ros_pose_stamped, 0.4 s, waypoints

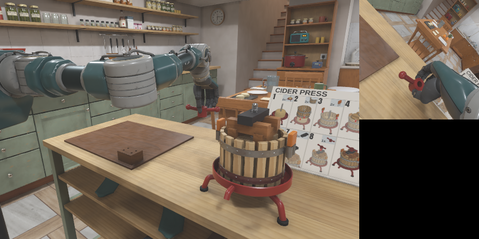R 385 -564 204, 0 0 -100, 99 -14 0, 27, tips 15 24 124, 22 66 125, 4 67 125, -13 60 121, -27 63 109. Base. Camera -463 -725 414, 92 27 -28, 27 -96 -3
pose: {position: {x: 0.3853, y: -0.5636, z: 0.2043}, orientation: {x: -0.755, y: -0.655, z: -0.001, w: 0.001}}
gripper: {position: 0.0270}
thumb: {thumb_x: 0.0148, thumb_y: 0.0242, thumb_z: 0.1240}
index: {index_x: 0.0222, index_y: 0.0657, index_z: 0.1252}
middle: {middle_x: 0.0043, middle_y: 0.0666, middle_z: 0.1250}
ring: {ring_x: -0.0128, ring_y: 0.0603, ring_z: 0.1213}
little: {little_x: -0.0275, little_y: 0.0629, little_z: 0.1095}
base: {forward: 0.0000, left: 0.0000, turn_left: 0.000}

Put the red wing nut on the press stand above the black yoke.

pose: {position: {x: 0.3129, y: -0.6252, z: 0.2518}, orientation: {x: -0.724, y: -0.689, z: 0.003, w: 0.002}}
gripper: {position: 0.0123}
thumb: {thumb_x: 0.0172, thumb_y: 0.0440, thumb_z: 0.1182}
index: {index_x: 0.0210, index_y: 0.0525, index_z: 0.1212}
middle: {middle_x: 0.0039, middle_y: 0.0611, middle_z: 0.1231}
ring: {ring_x: -0.0126, ring_y: 0.0582, ring_z: 0.1205}
little: {little_x: -0.0275, little_y: 0.0628, little_z: 0.1095}
base: {forward: 0.0000, left: 0.0001, turn_left: 0.000}
